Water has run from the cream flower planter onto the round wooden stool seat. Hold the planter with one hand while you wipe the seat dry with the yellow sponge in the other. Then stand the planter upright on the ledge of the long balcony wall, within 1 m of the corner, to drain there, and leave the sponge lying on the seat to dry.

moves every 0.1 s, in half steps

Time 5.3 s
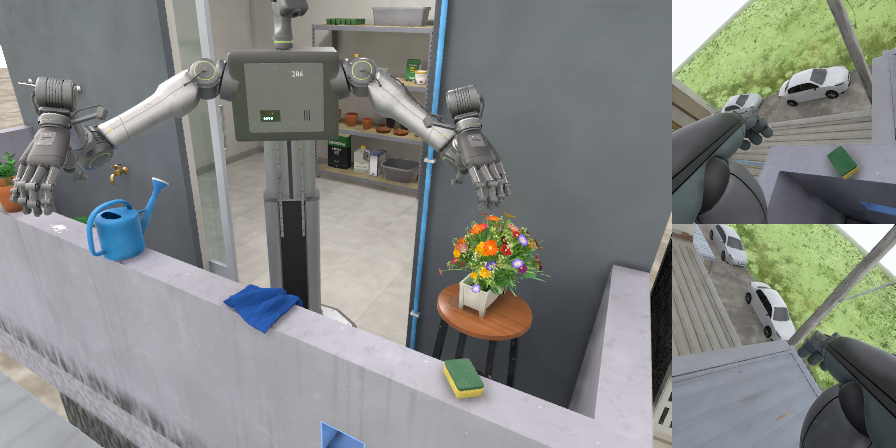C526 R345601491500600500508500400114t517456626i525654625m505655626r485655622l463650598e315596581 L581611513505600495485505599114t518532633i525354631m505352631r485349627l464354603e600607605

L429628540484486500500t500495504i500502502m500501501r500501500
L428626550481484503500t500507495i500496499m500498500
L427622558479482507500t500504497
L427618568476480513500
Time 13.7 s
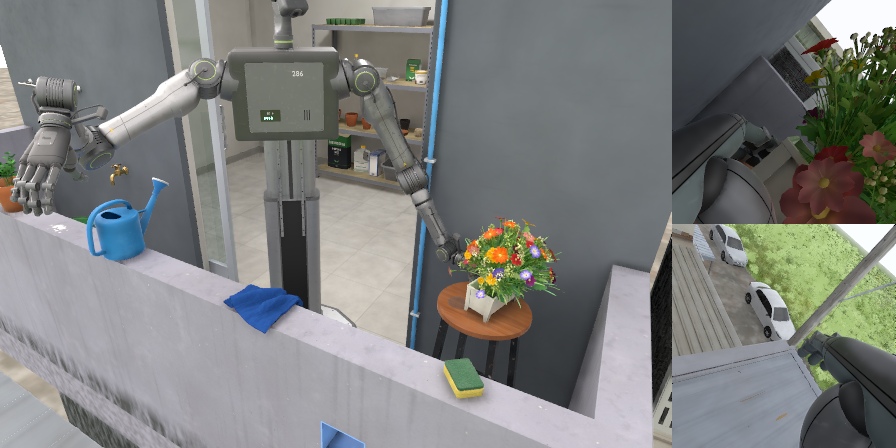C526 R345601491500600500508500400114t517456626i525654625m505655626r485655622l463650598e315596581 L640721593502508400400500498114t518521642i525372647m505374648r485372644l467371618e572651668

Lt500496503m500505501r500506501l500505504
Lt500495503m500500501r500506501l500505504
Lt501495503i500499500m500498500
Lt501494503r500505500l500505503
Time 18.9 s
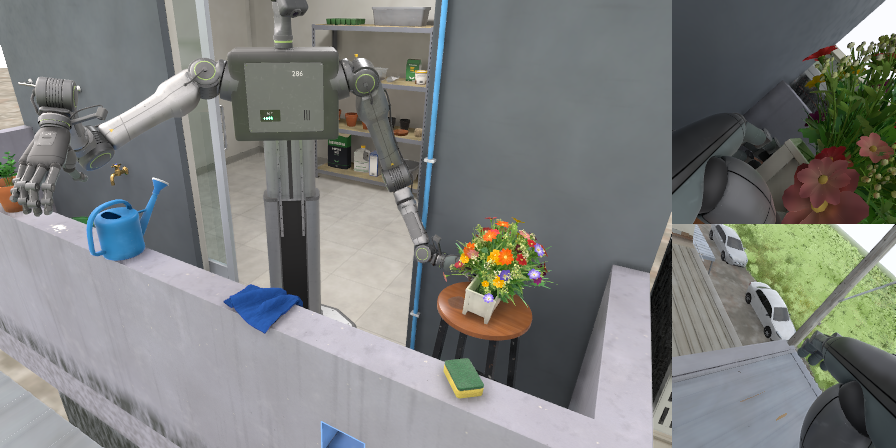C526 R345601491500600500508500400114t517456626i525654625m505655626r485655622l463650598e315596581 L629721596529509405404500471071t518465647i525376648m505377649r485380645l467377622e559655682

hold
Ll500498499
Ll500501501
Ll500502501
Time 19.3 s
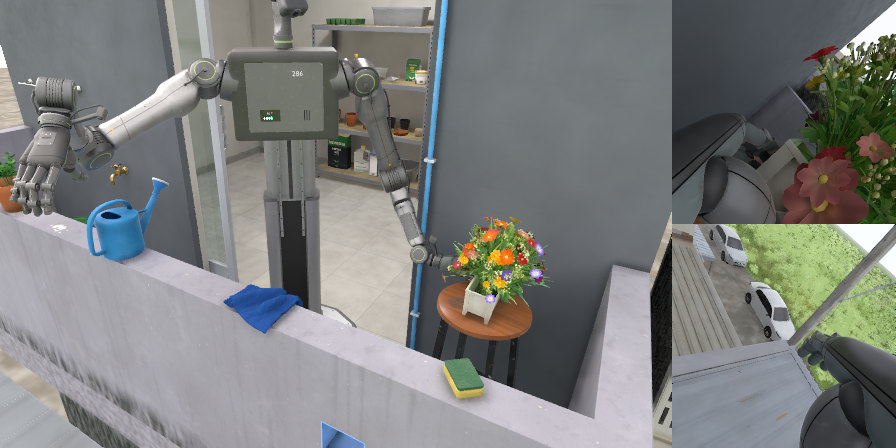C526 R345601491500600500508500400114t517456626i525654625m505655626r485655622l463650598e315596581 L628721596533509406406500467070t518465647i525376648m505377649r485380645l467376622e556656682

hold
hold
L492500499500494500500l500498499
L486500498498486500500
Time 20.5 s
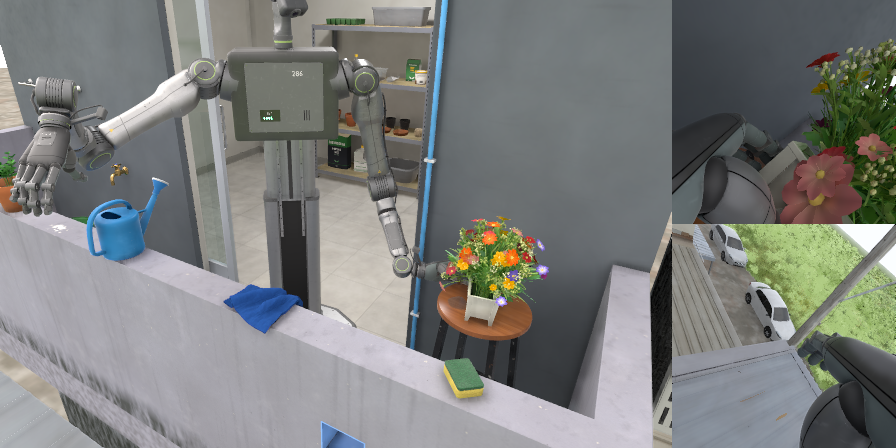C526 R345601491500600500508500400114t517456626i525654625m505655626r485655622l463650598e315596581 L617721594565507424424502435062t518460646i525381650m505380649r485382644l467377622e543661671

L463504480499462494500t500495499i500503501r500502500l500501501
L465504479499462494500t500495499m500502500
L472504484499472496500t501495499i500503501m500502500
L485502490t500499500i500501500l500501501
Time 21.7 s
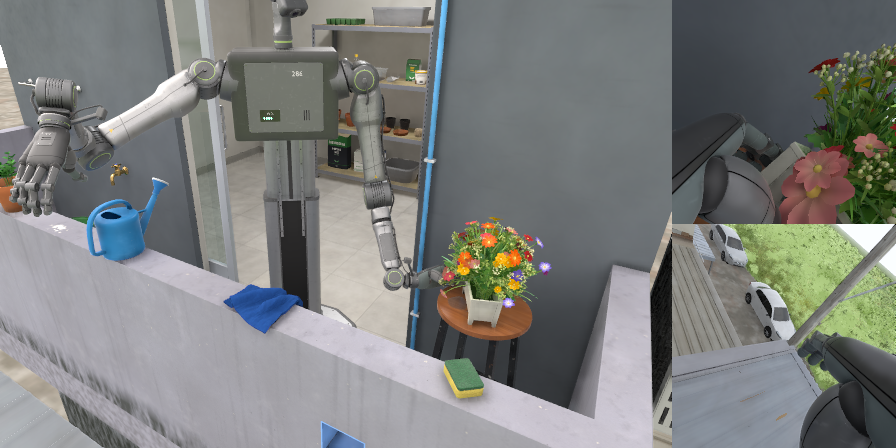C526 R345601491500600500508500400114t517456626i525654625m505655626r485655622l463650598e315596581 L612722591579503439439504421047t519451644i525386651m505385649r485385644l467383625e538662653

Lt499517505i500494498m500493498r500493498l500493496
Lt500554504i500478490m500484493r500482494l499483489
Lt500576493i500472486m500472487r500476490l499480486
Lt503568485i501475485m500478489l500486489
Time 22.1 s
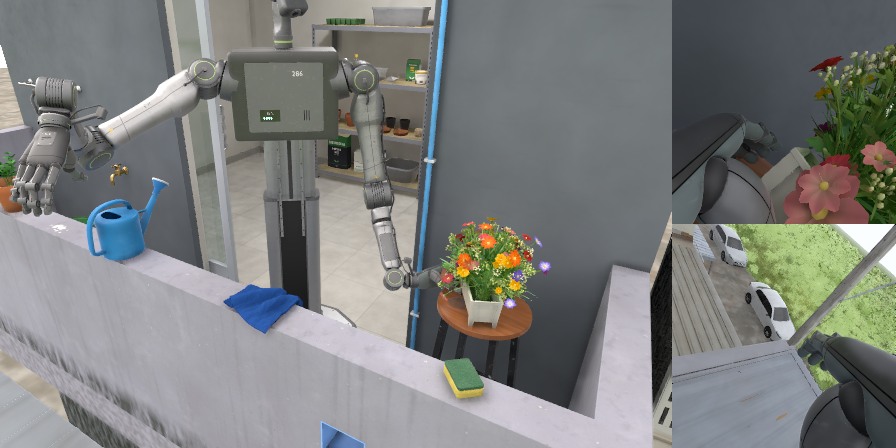C526 R345601491500600500508500400114t517456626i525654625m505655626r485655622l463650598e315596581 L612722591579503439439504421114t519511646i525366642m505364640r485365637l466364613e538662653

Lt502547478m500486492r500488493l500493494
Lt498516490i500493495r500492495l500495496
Lt497500499r500495497
L501500504
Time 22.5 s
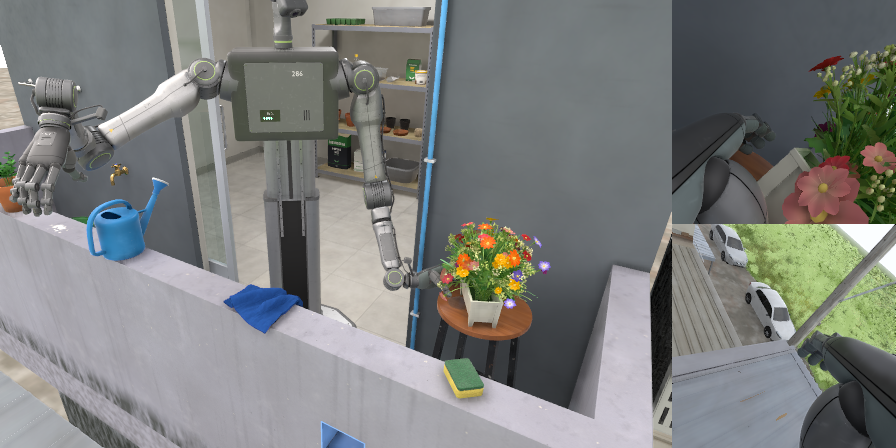C526 R345601491500600500508500400114t517456626i525654625m505655626r485655622l463650598e315596581 L612722591579503439439504421114t518537633i525356635m505355635r485355631l466359609e538662653

L506500515500506500500t499496503
L512500526500514500500t500498501
L522498540500524502500
L531498547502534502500
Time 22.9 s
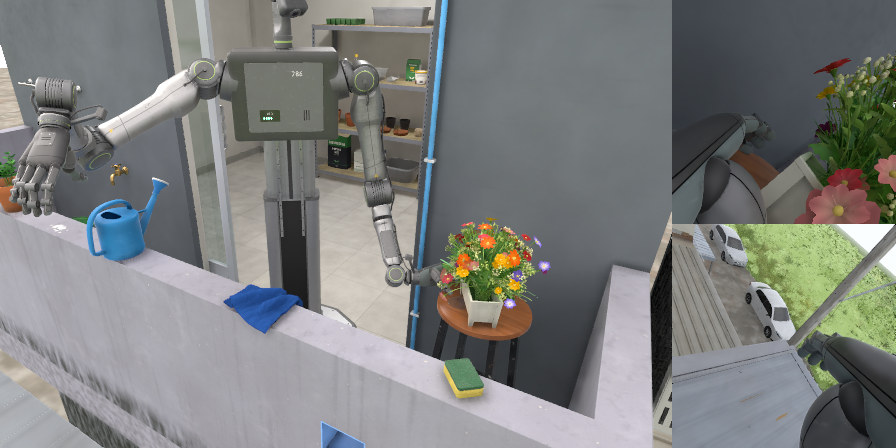C526 R345601491500600500508500400114t517456626i525654625m505655626r485655622l463650598e315596581 L614722594574504433433504426114t518533635i525355634m505355635r485355631l466359609e539662658

L538496544501542504500
L543494537501546504500
L545492525501550506500
L546492517503550507500
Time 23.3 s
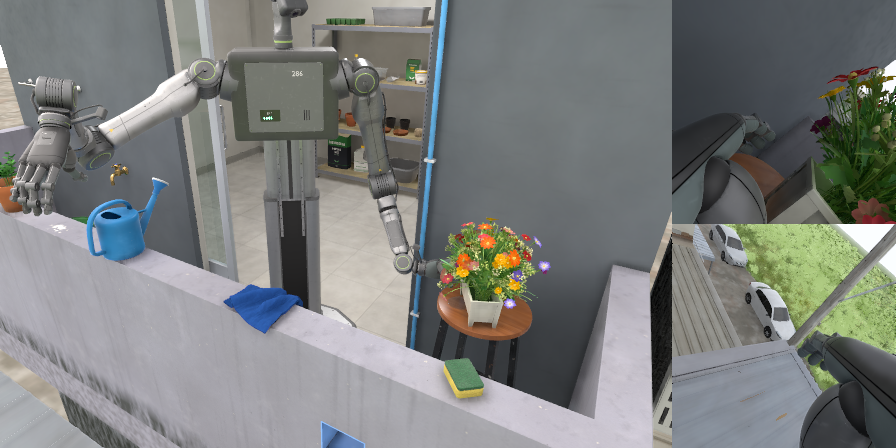C526 R345601491500600500508500400114t517456626i525654625m505655626r485655622l463650598e315596581 L620721599556505417417502444114t518533635i525355634m505355635r485355631l466359609e545661675

L543494508503550507500
L542494504503546505500
L536496501503540505500
L528498500504530503500
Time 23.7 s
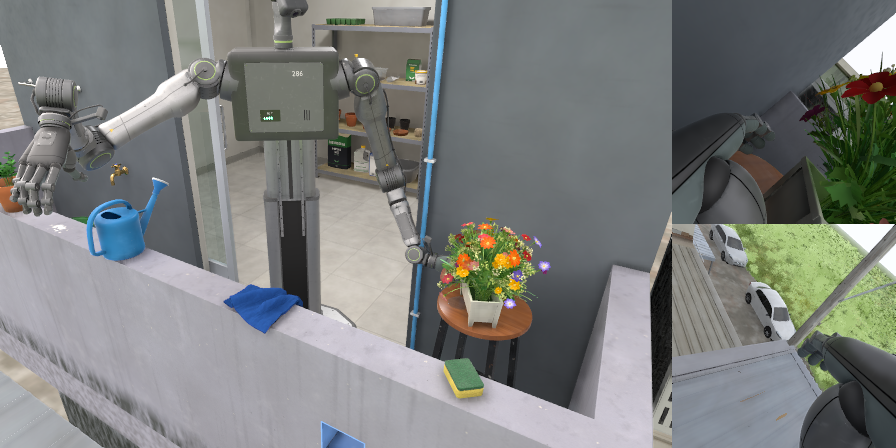C526 R345601491500600500508500400114t517456626i525654625m505655626r485655622l463650598e315596581 L625721599534508406406501466114t518533635i525355634m505355635r485355631l466359609e553657684

L518500501502520502500
hold
hold
hold
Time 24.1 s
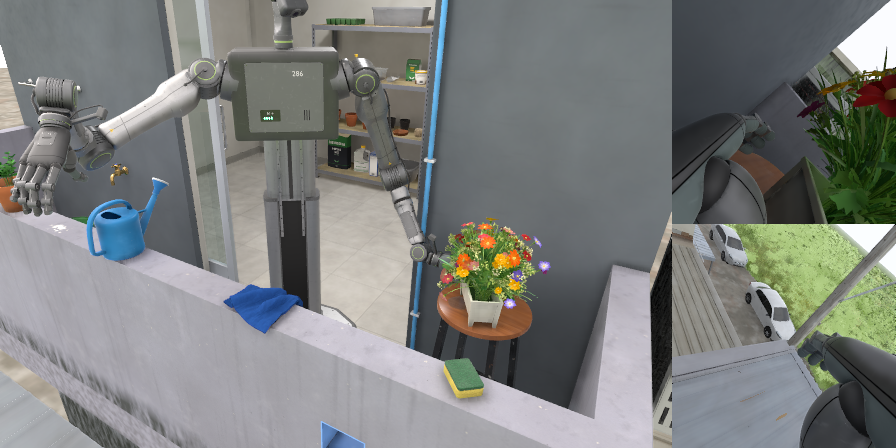C526 R345601491500600500508500400114t517456626i525654625m505655626r485655622l463650598e315596581 L626721598528509404404500472114t518533635i525355634m505355635r485355631l466359609e557655685

hold
L502498486500506500500t500498501i500502501m500501501r500501501l500502502
L502498472500512500500t500495502i500505504m500504504r500505504l500503503
L503498454500520500500
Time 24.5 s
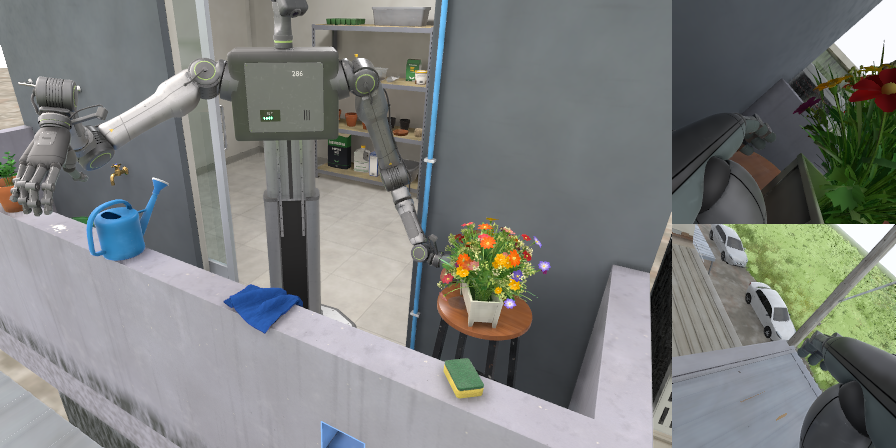C526 R345601491500600500508500400114t517456626i525654625m505655626r485655622l463650598e315596581 L626721596524509403403500476114t518530637i525358637m505357637r485358633l466362611e557655684

L502498448500524500500t500498501i500499500m500499500
L502500448500524500500t500493503i500503501m500502500
L501500454500520500500t500499500i500501501m500502501
L500500470t500496502i500504502
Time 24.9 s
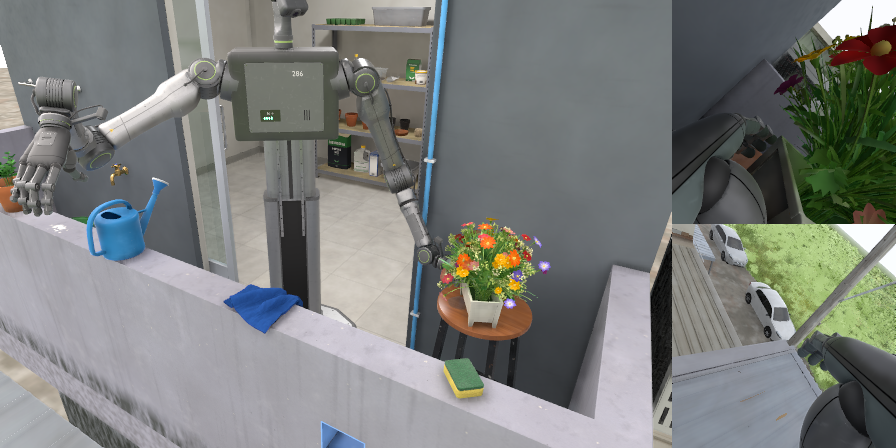C526 R345601491500600500508500400114t517456626i525654625m505655626r485655622l463650598e315596581 L626721587512509401401500488114t518525638i525360638m505360639r485360635l466362612e561655679

L500498486t500491504i500506503m500504502
Lt500502499i501500500m500500501
L500498500500502500500t501503499i500499500m500501501r500501501l500503502
Lt501502500i500501502m500503503r500504503l500506505
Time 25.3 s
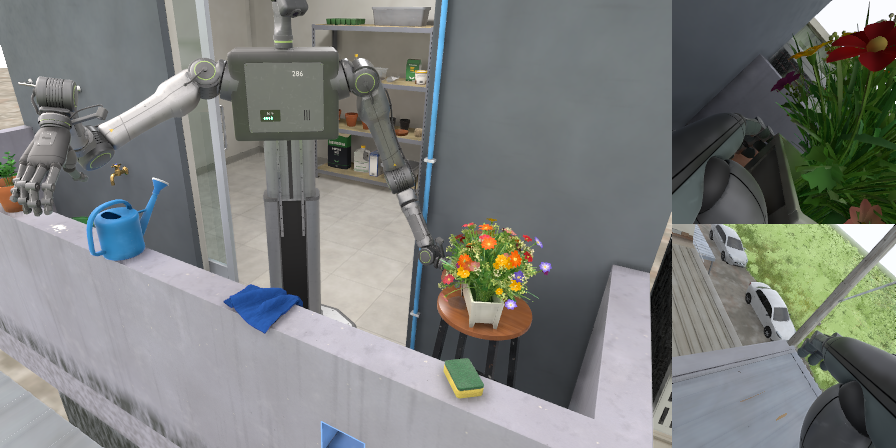C526 R345601491500600500508500400114t517456626i525654625m505655626r485655622l463650598e315596581 L626721586511509401401500489114t518525639i525362639m505361640r485360636l466364613e562655677

Lt500498502m500505504r500505503
Lt500497502i500504503m500505503r500505503l500504503
Lt500497502i500505503m500505503r500504503l501505503
Li500505503m500505503r500504503l500505503
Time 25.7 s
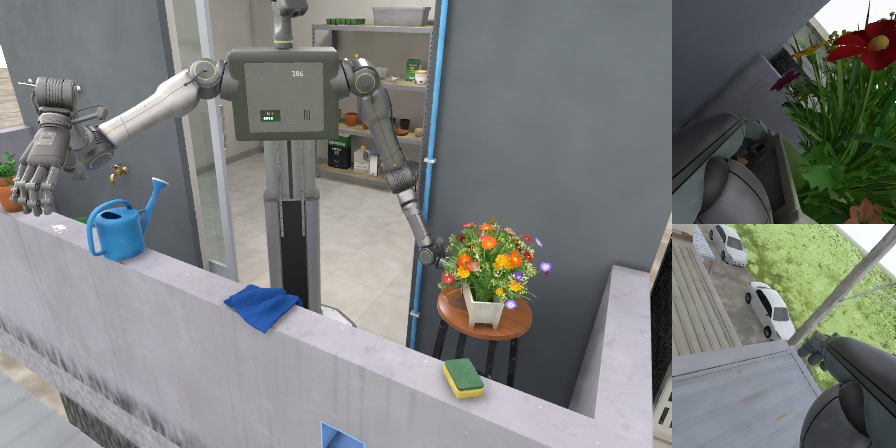C526 R345601491500600500508500400114t517456626i525654625m505655626r485655622l463650598e315596581 L626721586510509401401500490114t518522642i525367643m505367644r486366640l467371618e562655677

Li500505503m500505503r500504503l500505504
Lt500498502i500504503m500505503r500505503l500505504
Lt500497502i500504503m500505503r500505503
Lt500495503i500506503m500505502r500505503l500505503
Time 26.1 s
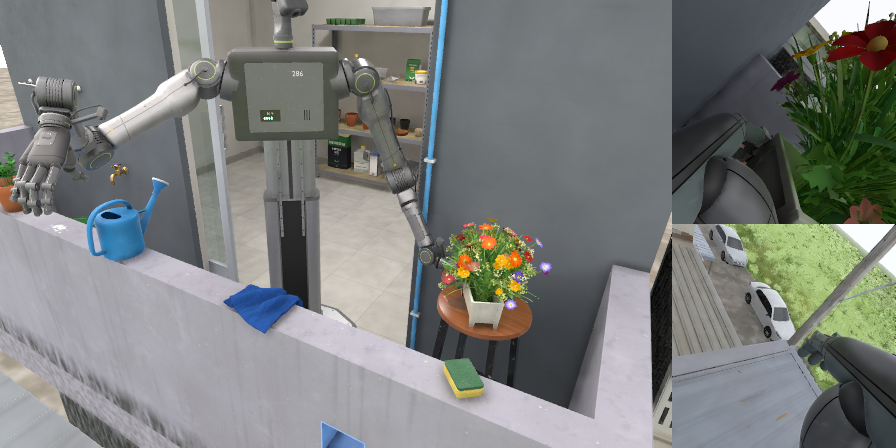C526 R345601491500600500508500400114t517456626i525654625m505655626r485655622l463650598e315596581 L626721586510509401401500490114t518519644i525372647m505374648r486372643l467377622e562655677

Lt500494503i500507503m500505501r500505502l500504502
Lt500495503i500507502m500505501r499506501
Lt500495502m500505500r499505500
Lt500499500i500498499m500505500r500504500l500499500
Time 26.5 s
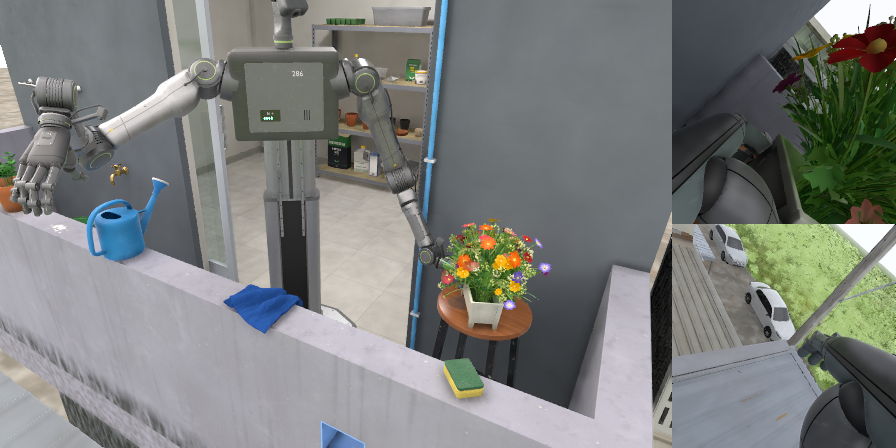C526 R345601491500600500508500400114t517456626i525654625m505655626r485655622l463650598e315596581 L626721586510509401401500490114t517516646i525380650m505380649r485379645l467380624e562655677

Lm500504500r500505500l500498499
Lm500505500r500505500l500499500
Lm500505500r500505500
Lm500505500r500505500
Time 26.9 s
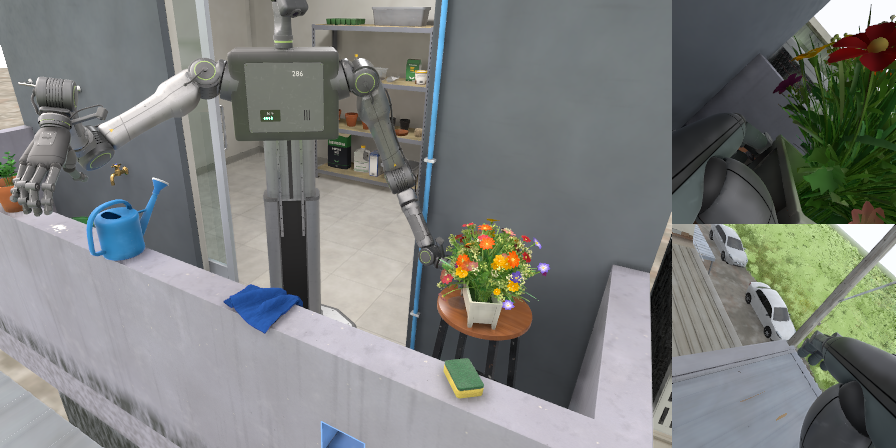C526 R345601491500600500508500400114t517456626i525654625m505655626r485655622l463650598e315596581 L626721586510509401401500490114t518515646i525380650m505386649r485385645l467379624e562655677

Lm500505500r500505500l500503502
Lm500505500r500505500l500504502
Lm500505500r500505500
Lm500505500r500505500
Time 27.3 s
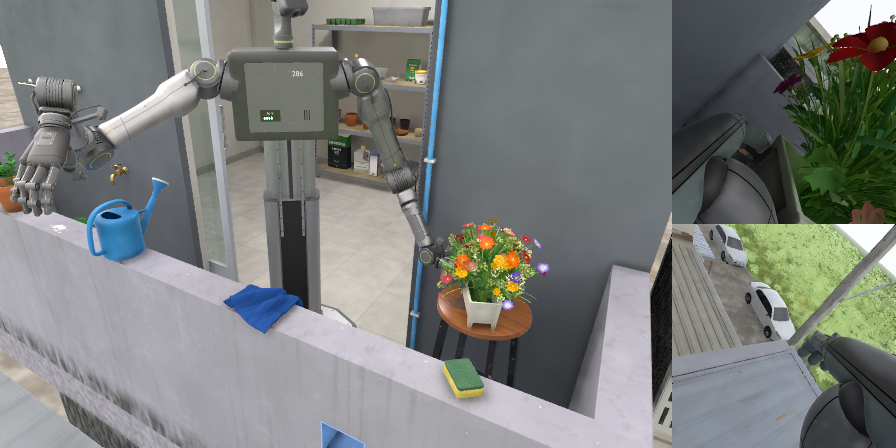C526 R345601491500600500508500400114t517456626i525654625m505655626r485655622l463650598e315596581 L626721586510509401401500490111t518515646i525380650m505392649r485391645l467383626e562655677

Lm500505500r500505500l500502501
Lm500505500r500505500
Lm500505500r500505500l500502501
Lm500505500r500505500l500503501
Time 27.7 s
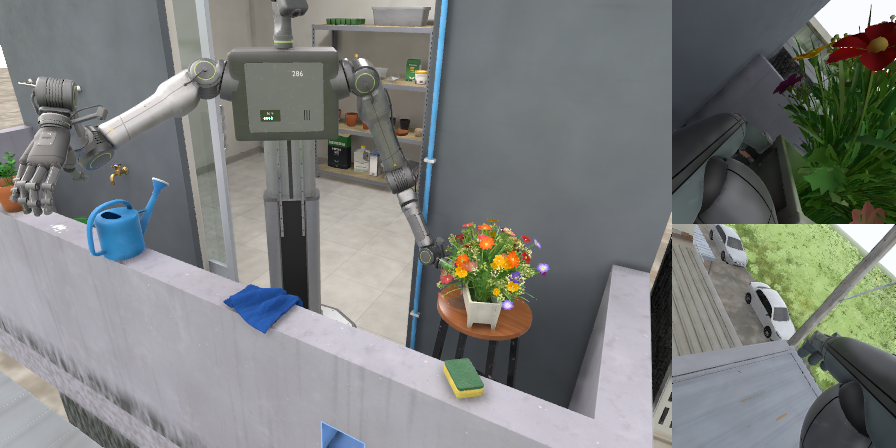C526 R345601491500600500508500400114t517456626i525654625m505655626r485655622l463650598e315596581 L626721586510509401401500490108t518515646i525380650m505398649r485397645l467385627e562655677

Lm500505500r500505500l500504502
Lm500505500r500505500
Lm500505500r500505500l500503501
Lm500505500r500505500l501505502
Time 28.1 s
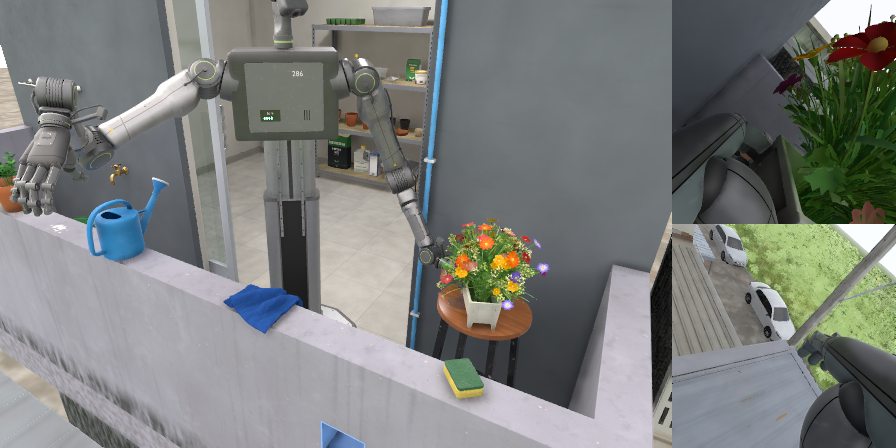C526 R345601491500600500508500400114t517456626i525654625m505655626r485655622l463650598e315596581 L626721586510509401401500490105t518515646i525380650m505404649r485404645l467390629e562655677

Lm500505500r500505500l501508502
Lt500484504i500501501m500501500r500492500l500503501
Lt501466505i500510503m500505499
Lt502451502i500519503m500509497
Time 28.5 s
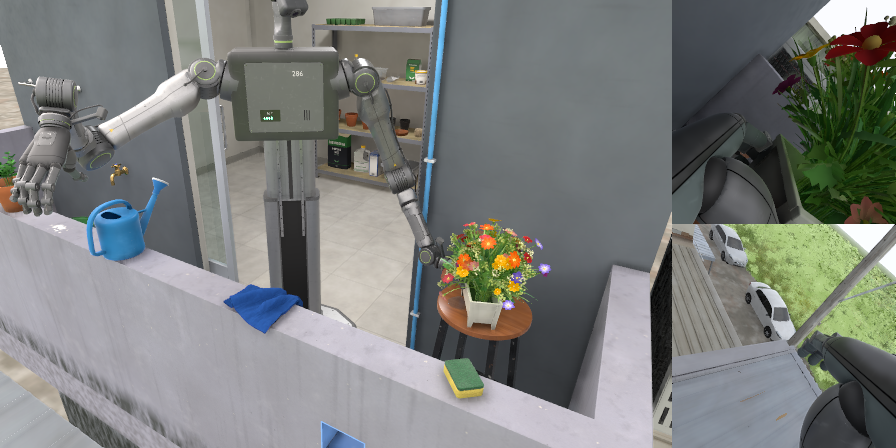C526 R345601491500600500508500400114t517456626i525654625m505655626r485655622l463650598e315596581 L626721586510509401401500490095t519506648i524384651m505403650r485398645l467392629e562655677

Lt501453500i500520503m500516496l501504501
Lm500518496r500504500l501507502
Lt500456499i500514502m500518496r500506500
Lt499456499i500514502r500503500
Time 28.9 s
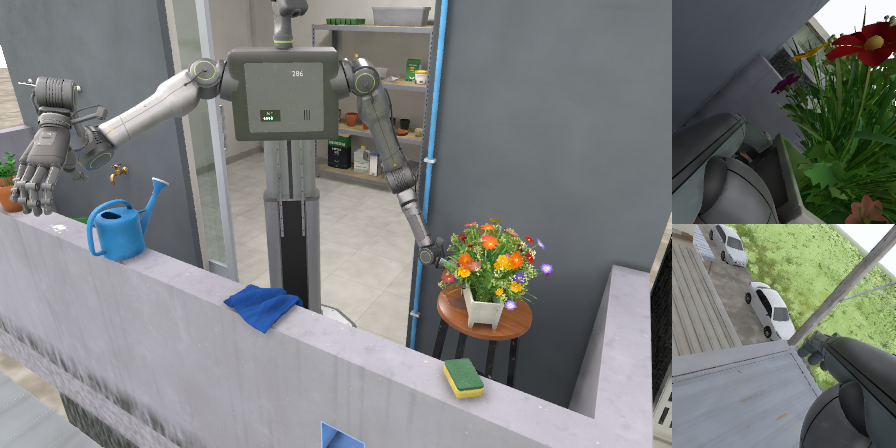C526 R345601491500600500508500400114t517456626i525654625m505655626r485655622l463650598e315596581 L626721586510509401401500490092t519505648i524388651m505403649r485401645l467394630e562655677

L500498502r500496500
L500490502500498502500
L498478498500494502500
L497466495500490500500t498456499r500503500
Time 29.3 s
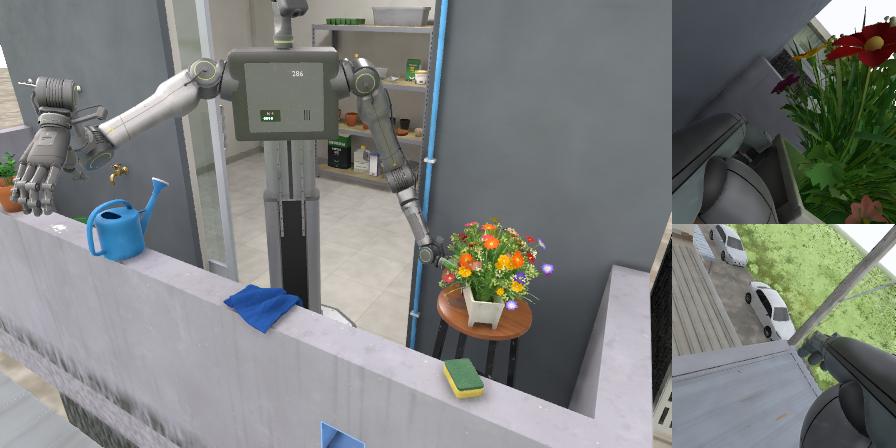C526 R345601491500600500508500400114t517456626i525654625m505655626r485655622l463650598e315596581 L626719586512509401401500488092t519505648i524388651m505403649r485396645l467394630e562655679

L495458491498488500500r500506500
L495458491498486500500
L495460491498486500500r500497500
L497472493
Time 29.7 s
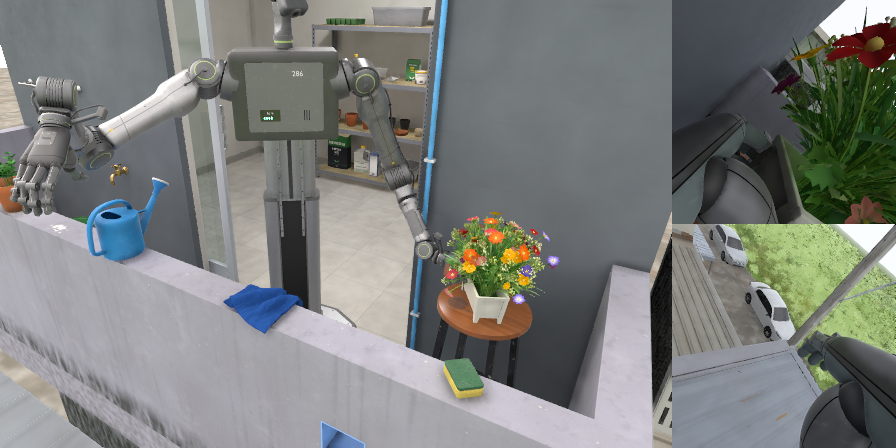C526 R345601491500600500508500400114t517456626i525654625m505655626r485655622l463650598e315596581 L625713584519509402402500481092t518506648i524388651m504403649r485399645l467394630e560654684

hold
Lt498456500r500501500
Lr500505500
hold
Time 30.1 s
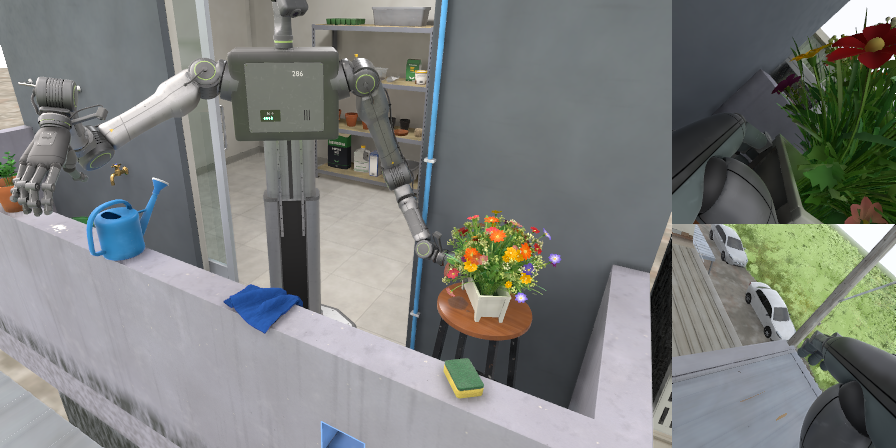C526 R345601491500600500508500400114t517456626i525654625m505655626r485655622l463650598e315596581 L625712584520509403402500480092t518506648i524388651m504403649r485400645l467394630e560654685

Lr500498500
R502498502t501502501i500498502m500498502r500498502l500499502 L498496502
R512500504499500496500t501506504i500495505m500494505r500495505l501496505 L488492498
R524500504499500492500t500508508i500491508m500491508r500491508l502493508 L475486492498502500500
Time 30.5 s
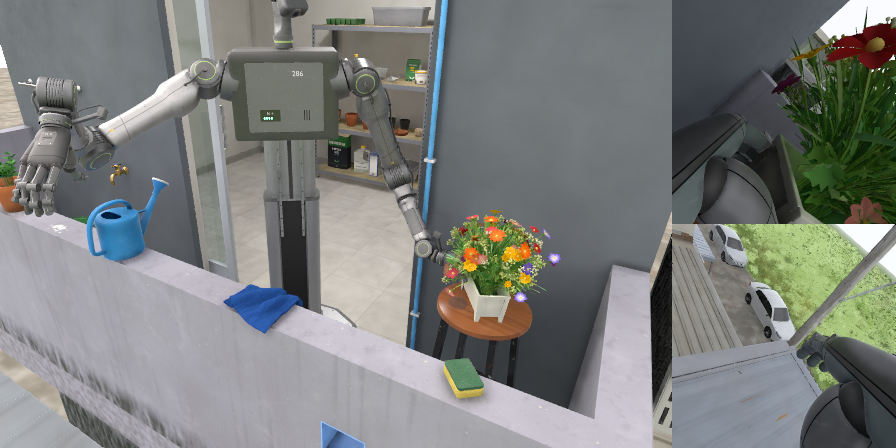C526 R346601491501600500508500400114t518459628i525651629m505651629r485652625l464646603e315596581 L624711584520509403402500480092t518506648i524388651m504403649r485397645l467394630e560654685

R538502504500500486500t500511510i500490510m500490510r500490509l503492509 L456474483498504500500t497456500r500503500l500506502
R548504503501500482500t500511509i500490509m500490509r500490509 L439460475498508500500
R560504503499500478500i500496502m500498500r500495505l501497503 L425446462498516500500
R568506504500500474500t500496497i500497501m500499500r500499500 L416434455498522500500i501512502r500497500l501506502
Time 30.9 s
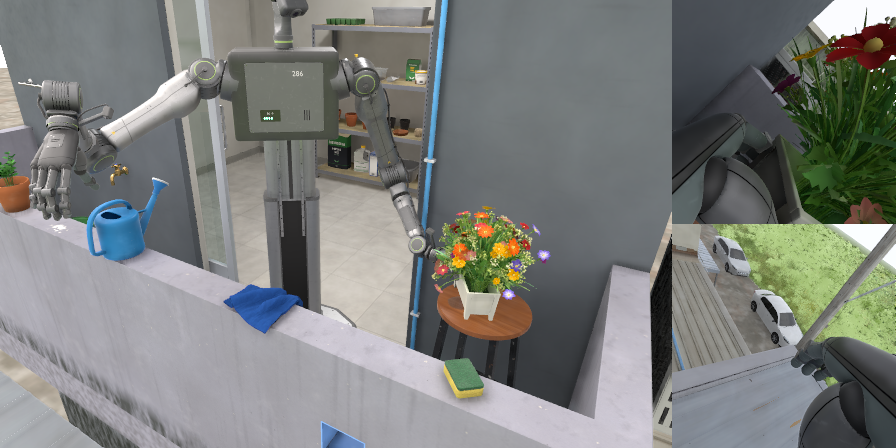C526 R354602491510599500508499400114t518471638i525641637m505642637r485642634l467639610e317598580 L615706579516509402401500484092t518506648i524389651m504404649r485400645l467393630e556655689

R576506505500500472500t500497498i500498501m500498501r500498501l500498502 L414426451498528500500
R582508506500500470500t500499499 L413424449498532500500
R586508507500502470500 L413424449498534500500t497456500m501515497r500503500l500506502
R588508509501502468500t500503501 L413424447498538500500r500506500
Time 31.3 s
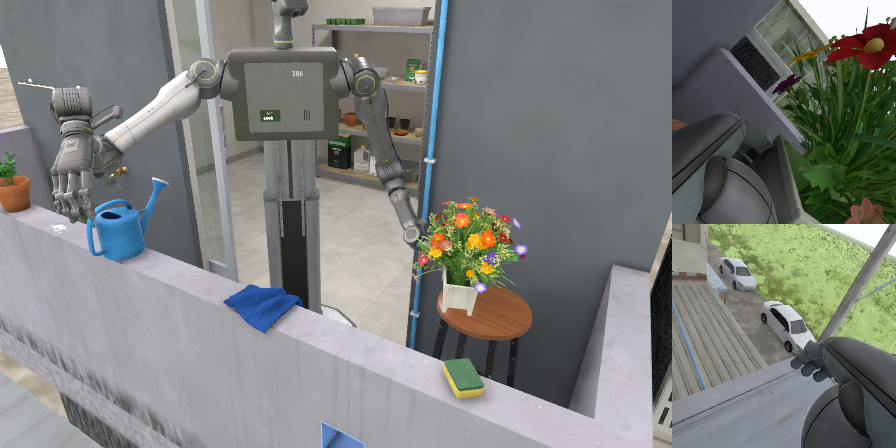C526 R367603492526597501508498400114t518469637i525639639m505639639r485640635l466637612e321603579 L600694571500509400400500500093t517506648i524387651m505404649r485398645l467393630e554654694

R589508511501502468500t500503502i500499501 L413424449498540498500r500504500
R587508513501502468500t500514507i500491504m500495502 L411424448498540498500r500497500
R587508513501502468500t500501500i500501500m500500501 L408424450498540500500
R587510515503502466500i500502499m500501500 L408426452498542500500
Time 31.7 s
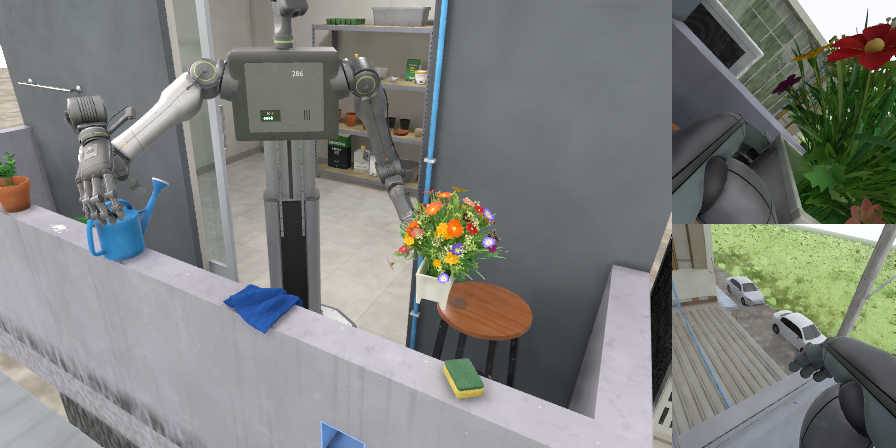C526 R382605493542591501506498400114t518476640i525636640m505638640r485640635l466637612e325609579 L585683562479508403402501521093t517506648i525387651m505404650r485397645l468393630e553653697

R585512515503502466500 L406426456498542500500t497457500r500501500l499506502
R584514517503504466500 L406428456498542500500r500504500
R584512517501504468500 L403428457498540500500
R582514518501504468500 L403428457500540500500r500498500
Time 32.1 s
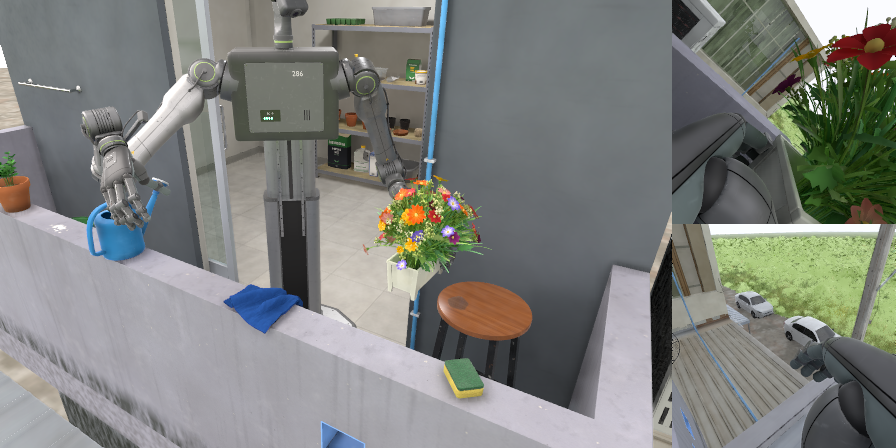C526 R396607496558582501504499400114t518472637i525639639m505639640r485640635l466637612e331616580 L570672555458508409409501542093t517506648i525387651m505404650r485400645l467393630e554653696

R582516518501504468500 L403426457500540500500
R578518520501504468500 L403426457500540500500
R576518519499504467500 L402424455498538500500r500501500
R572518521499504467500 L402424455498538500500r500504500
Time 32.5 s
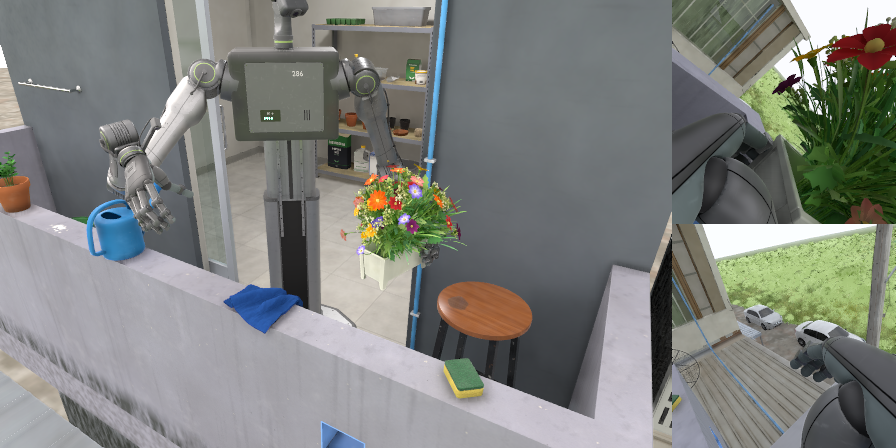C526 R409609498571570500502498400114t518472637i525639639m505639640r485640635l466637612e338625583 L554661549441508420420502559093t517506648i525387651m505404650r485398645l467393630e555654692

R568518520499504467500 L402422451498536500500
R563520522499504467500 L402422449500534500500r500498500l499507502
R558520519497504467500 L405424447500532500500
R552518518497502467500 L407426448500530500500
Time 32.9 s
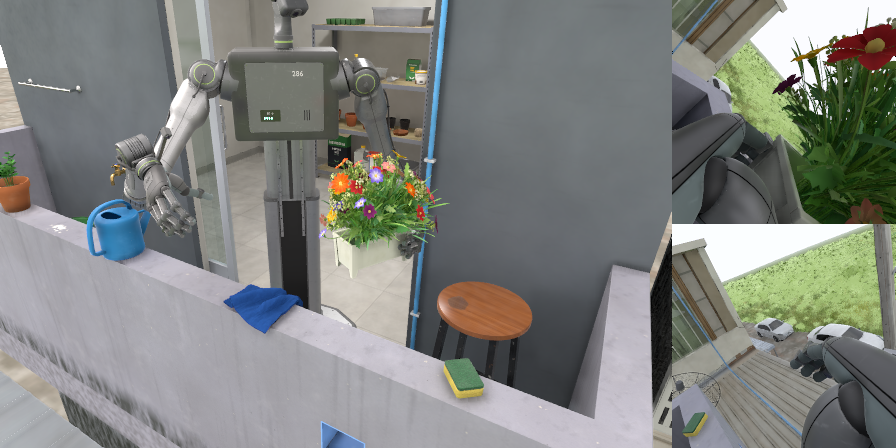C526 R419612501582557498499497400114t518472637i525639639m505639640r485640635l466637612e346635589 L538650541427508432432502573093t517506648i525387651m505404650r485397645l467393630e554657683

R544516517499500467500 L407426444500530502500i500513502r500501500
R538514516499498467500 L407426444500528502500r500505500
R530512515501498468500 L408426442500528500500
R526510514501498468500 L408424442498526500500t498458500i500514502r500498500
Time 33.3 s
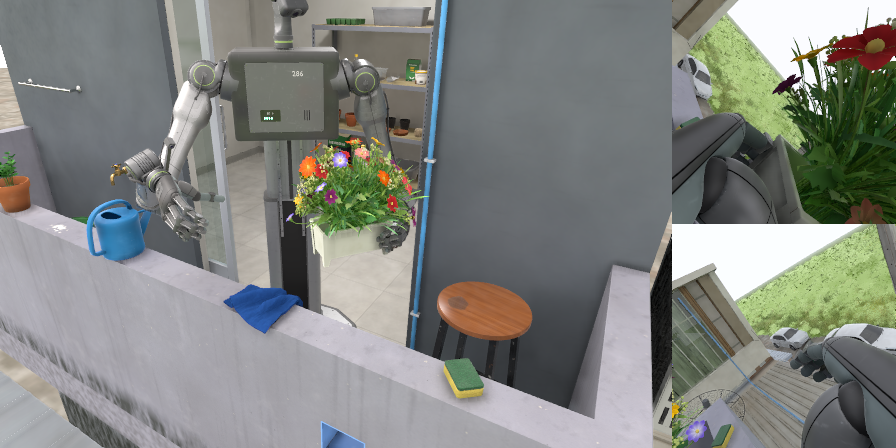C526 R426614503591542498500497400114t518472637i525639639m505639640r485640635l466637612e351642595 L523639532418508443443502582093t517506648i524387651m505404650r485401645l467393630e551660669

R520508513501500468500 L406424441498526500500
R518506513501500468500 L408424442500524500500
R514506512503502468500 L407424446500524500500r500500499
R514504514503502468500 L407422448500522500500r500503500
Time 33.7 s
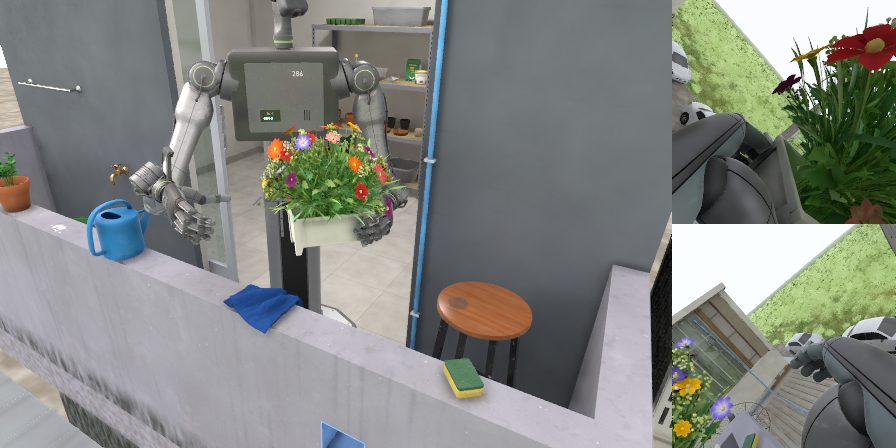C526 R429614504597525499499498400114t518472637i525639639m505639640r485640635l466637612e355646601 L508627524411508455455502589093t517506648i524388652m505404650r485398645l467394630e545661652

R517504519502506472500 L406422452500522500500
R521500523502508476500 L408422456500522500500r500498500
R522498528501510480500 L417428463500520500500
R522494528500510486500 L429438473500518502500
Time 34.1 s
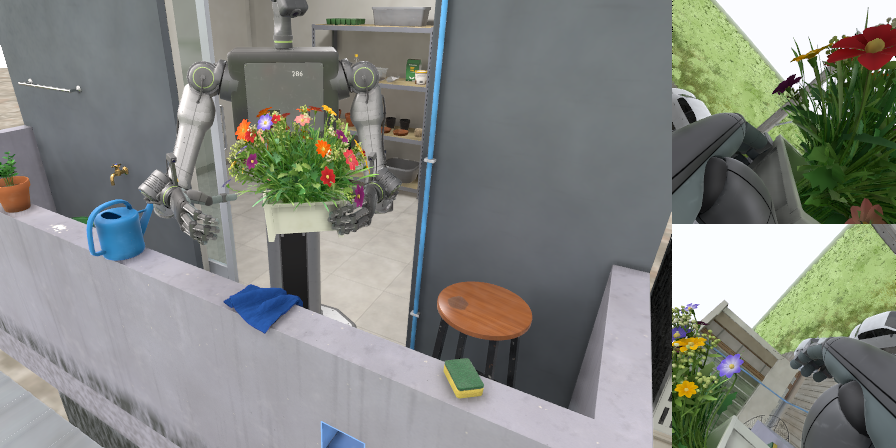C526 R432614507599512495495500400114t518472637i525639639m505639640r485640635l466637612e360651607 L493616517407508465465502594093t517506648i524388652m505404650r485397645l467394630e537660635

R520492525500510490500 L448452482i500512502r500502500l499507502
R517492521501508494500 L463466488500508502500r500504500
R512492516501506496500 L481480495
L490490499t497458500i500515502m501514497r500498500
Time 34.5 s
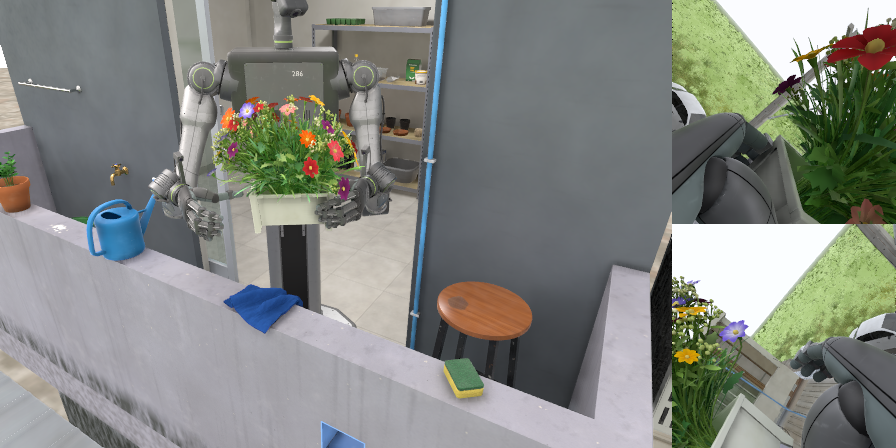C526 R435613510599509490490500400114t518472637i525639639m505639640r485640635l466637612e365654612 L487611515405507469470502595094t517507648i524386651m505404650r485400644l467394630e533658627

hold
hold
Li501511501r501500500
Lr500503500
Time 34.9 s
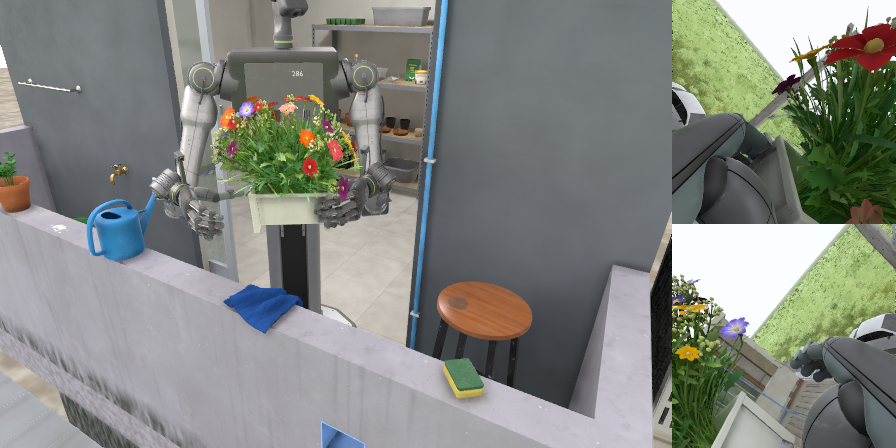C526 R435613510599509490490500401114t518472637i525639639m505639640r485640635l466637612e365655612 L487611515405507470470502595091t517507648i524391652m505404650r486397645l467394630e533658627

hold
Li501508501r499500500
R501496504 L501498504r500497500l500508502
hold
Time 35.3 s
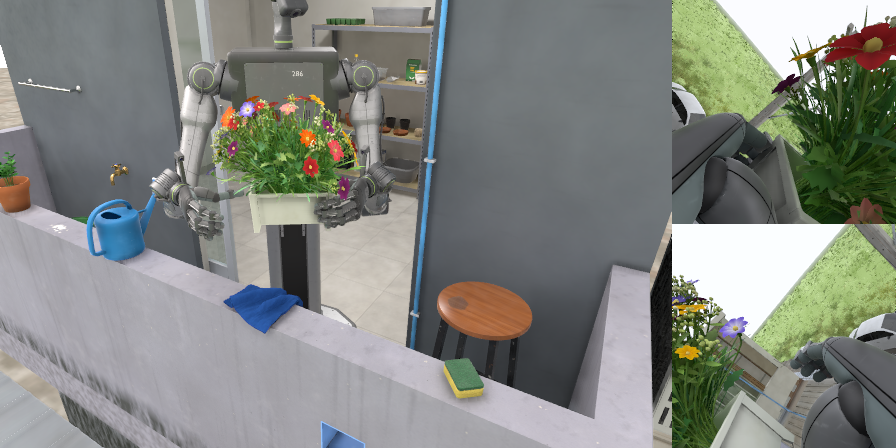C526 R435613510599509490490500401114t518472637i525639639m505639640r485640635l466637612e365655612 L487611515405507470470502595091t517506648i524392652m505404650r485397645l467394630e533658627

hold
L501496504m501515497r500503500
hold
hold
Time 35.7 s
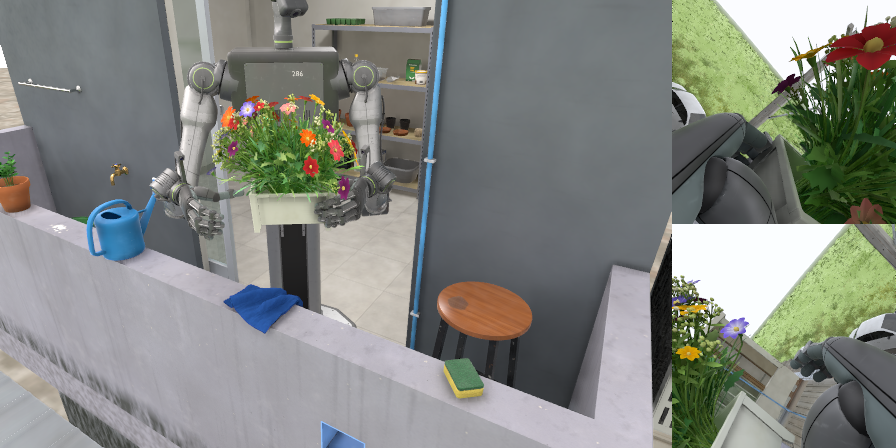C526 R435613510599509490490500401114t518472637i525639639m505639640r485640635l466637612e366655612 L487611515405507470470502595091t517506648i524392652m505404650r485399645l467394630e533658627

Lr500497500
L502498502
R508496503
R519490505500502502500 Lr500503500l499508502
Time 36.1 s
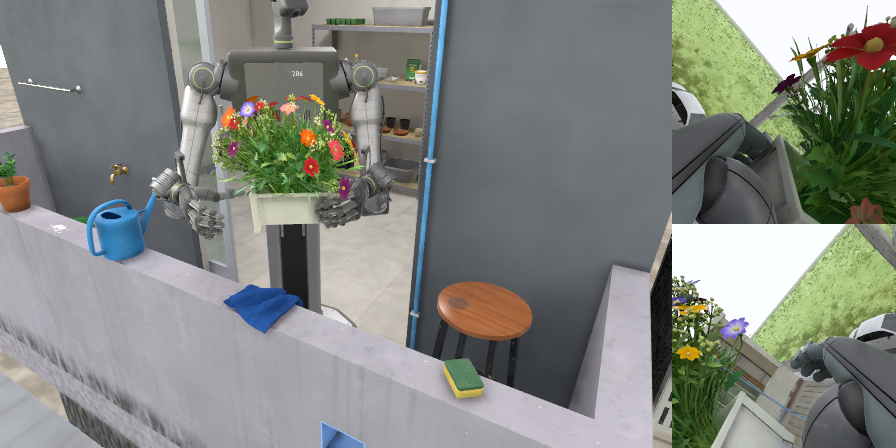C526 R435613510599509490490500401114t518472637i525639639m505639640r485640635l466637612e366655612 L487611515405507470470502595091t517506648i524392652m505404650r485396645l467394630e533658627

R538486506 Lr500506500
R557482509498504502500 Lt498459500r500504500
R570484508498504502500 Lr500497500
R577486510
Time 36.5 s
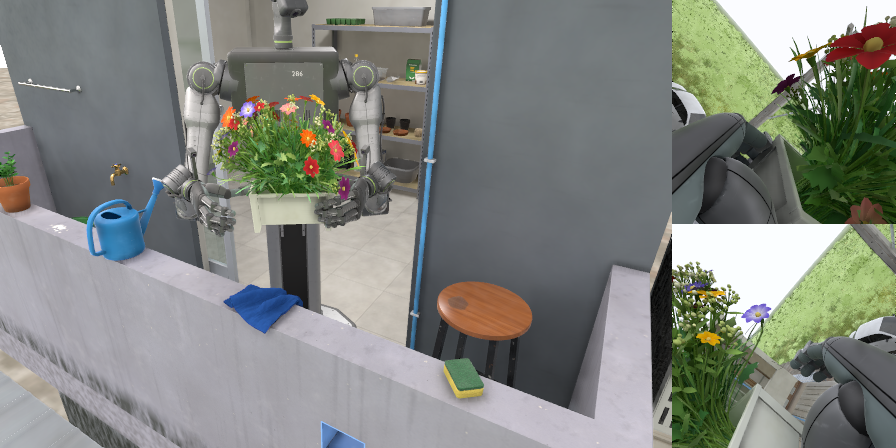C526 R444611511599509488488499401114t518472637i525639639m505639640r485640635l466637612e375656612 L487611515405507470470502595091t518506648i524392652m505404650r485399645l467395630e533658627

R573488509
R568490508 Lr500501500
R557492509 Lr500504500
R547496507
